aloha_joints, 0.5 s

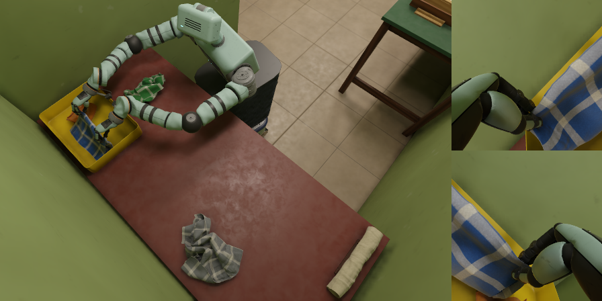R joints 92 41 -44 68 48 -61 58, 825 -128 111, 46 6 -88, 88 12 47, 1, tips 12 26 105, 18 39 104, 6 41 107. L joints 106 33 -68 67 49 -81 98, 802 48 110, 46 6 -88, -87 -12 -47, 1, tips 13 -27 106, 18 -40 105, 3 -42 106. Torso joints 84. Base. Camera 672 790 1178, -25 -32 -91, -81 59 1
[1.859, 0.577, -1.185, 1.164, 0.856, -1.418, 1.706, 0.01, 0.013, -0.027, 0.106, 0.018, -0.040, 0.105, 0.003, -0.042, 0.106, 1.607, 0.714, -0.771, 1.193, 0.845, -1.070, 1.006, 0.02, 0.012, 0.026, 0.105, 0.018, 0.039, 0.104, 0.006, 0.041, 0.107, 0.084, 0.000, 0.000, 0.000]

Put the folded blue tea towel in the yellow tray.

[1.851, 0.584, -1.167, 1.204, 0.920, -1.480, 1.710, 0.01, 0.015, -0.049, 0.098, 0.016, -0.027, 0.099, 0.004, -0.036, 0.102, 1.590, 0.735, -0.763, 1.246, 0.903, -1.143, 1.024, 0.00, 0.015, 0.046, 0.098, 0.015, 0.028, 0.099, 0.004, 0.032, 0.102, 0.084, 0.000, 0.000, 0.000]
